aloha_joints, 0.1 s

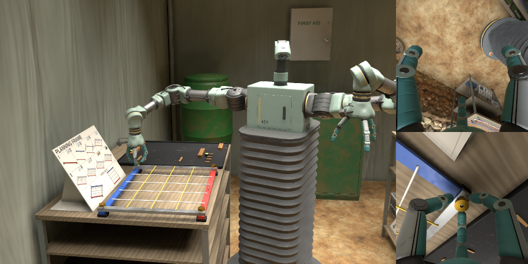R joints 67 93 -85 83 -112 86 -68, 307 -661 60, 0 0 -100, -85 -53 0, 36, tips 0 -26 146, 23 13 147, -23 13 146. L joints 120 72 -91 107 -132 148 -111, 382 415 328, 0 0 -100, 0 -100 0, 142, tips 0 82 147, 71 -41 147, -71 -41 147. Torso joints 354. Base. Camera 1870 638 743, -83 -49 -26, -51 86 -2
[2.089, 1.250, -1.590, 1.871, -2.308, 2.583, -1.937, 1.00, 0.000, 0.082, 0.147, 0.071, -0.041, 0.147, -0.071, -0.041, 0.147, 1.171, 1.631, -1.477, 1.457, -1.950, 1.509, -1.181, 0.26, 0.000, -0.026, 0.146, 0.023, 0.013, 0.147, -0.023, 0.013, 0.146, 0.354, 0.000, 0.000, 0.000]

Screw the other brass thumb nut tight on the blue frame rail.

[2.096, 1.248, -1.596, 1.869, -2.307, 2.584, -1.938, 1.00, 0.000, 0.082, 0.147, 0.071, -0.041, 0.147, -0.071, -0.041, 0.147, 1.213, 1.635, -1.514, 1.463, -1.951, 1.511, -1.877, 0.24, 0.000, -0.025, 0.146, 0.021, 0.012, 0.147, -0.021, 0.012, 0.146, 0.353, 0.000, 0.000, 0.000]
